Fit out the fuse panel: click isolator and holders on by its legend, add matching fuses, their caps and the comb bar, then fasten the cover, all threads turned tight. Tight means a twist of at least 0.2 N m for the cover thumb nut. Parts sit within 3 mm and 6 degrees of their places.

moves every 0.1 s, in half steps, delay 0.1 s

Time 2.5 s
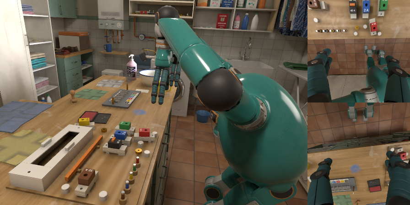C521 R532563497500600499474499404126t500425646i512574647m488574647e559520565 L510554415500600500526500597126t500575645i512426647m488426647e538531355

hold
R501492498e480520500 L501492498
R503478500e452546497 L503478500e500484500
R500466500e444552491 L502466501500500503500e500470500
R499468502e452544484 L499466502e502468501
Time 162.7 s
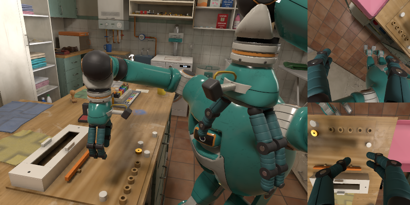C521 R469584369501600501491501400037t500472646i512526647m488526647e466541443 L535547321500600500455500589126t500575645i512426647m488426647e596523295

R502584464497488500500
R499574487
R498554496e495522504
R500532500
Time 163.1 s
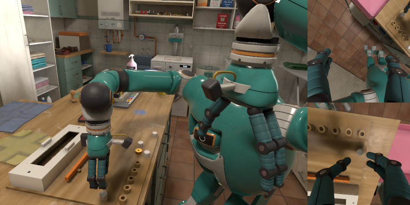C521 R469600362501600501498501400037t500472646i512526647m488526647e468550435 L535547321500600500455500589126t500575645i512426647m488426647e596524295

R500512500
hold
hold
hold
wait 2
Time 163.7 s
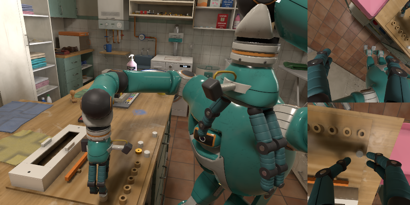C521 R469602361501600500498500400037t500472646i512526647m488526647e467551435 L535547321500600500455500589126t500575645i512426647m488426647e596524295

R500520500t500505500i500495500m500495500
R501538498
R501542498t500505500i500495500m500495500
R501532498t500505500i500495500m500495500
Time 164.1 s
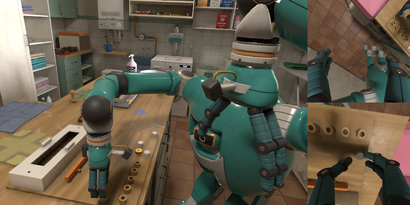C521 R469607361501600500498500400029t500476646i512522647m488522647e467553435 L535547321500600500455500589126t500575645i512426647m488426647e596524295

R500524500t500505500i500495500m500495500
R502516501t500505500i500495500m500495500
Rt500505500i500495500m500495500
Rt500505500i500495500m500495500
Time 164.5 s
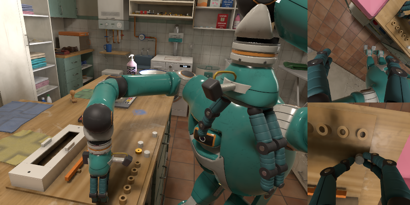C521 R469612361501600500498500400018t500482646i512517647m488517647e467557435 L535547321500600500455500589126t500575645i512426647m488426647e596524295

Rt500500499i500494500m500500499
Rt500508497i500494498m500494498
Rt500517492i500488494m500487495
Rt500519492m500487495
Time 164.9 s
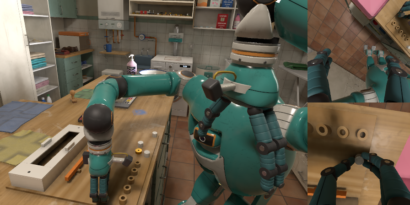C521 R469612361501600500498500400015t500483645i512514647m488516646e467557435 L535547321500600500455500589126t500575645i512426647m488426647e596524295

Rt500516493
Ri500489496
R498500499
hold
hold
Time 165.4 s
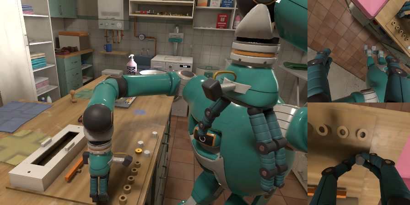C521 R469612361501600500498500400012t500486645i512514646m488515646e467557435 L535547321500600500455500589126t500575645i512426647m488426647e596524295

hold
R500466500
R500430500
R499396504499506502500
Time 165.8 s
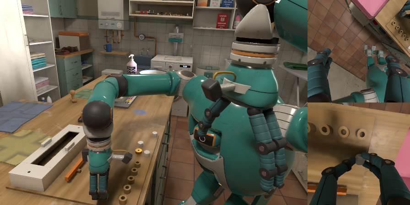C521 R469607361501600500498500400012t500486645i512514646m488515646e467556435 L535547321500600500455500589126t500575645i512426647m488426647e596524295

R498384516500512500500e506436509
R496388546500518500500e494438538
R492410581500522500500e481450570
R489448609500524500500t500516493i500488495m500486495e471472600
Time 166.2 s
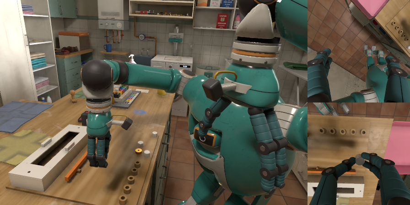C521 R469586365500600499490499401012t500486645i512514646m488515646e467543438 L535547321500600500455499589126t500575645i512426647m488426647e596523295

R486474624500526500500t500518492i500486494m500485494e473476621
R487494632501528498500t500520490i500484493m500483493e482476633 Le498502499
R489502633501530498500t500521490m500482493e493484634
R487502632501532498500e503494634
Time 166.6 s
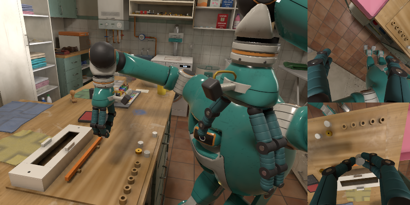C521 R466579394500600499469499405011t500486644i512513646m488515646e462537463 L535548321500600500455500589126t500575645i512426647m488426647e596523295

R487498632500534500500
R489500633500536500500
R489504633501536498500
R487500632501536498500
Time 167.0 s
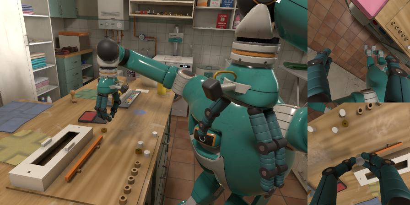C521 R464579423499600498445498416011t500486644i512513646m488515646e465536492 L535547321500600500455499589126t500575645i512426647m488426647e596524295

R487500632501538498500
R487500632502538501500
R490500632502538501500t500518492i500485494m500484493
R488500631500538500500t500519491m500483493
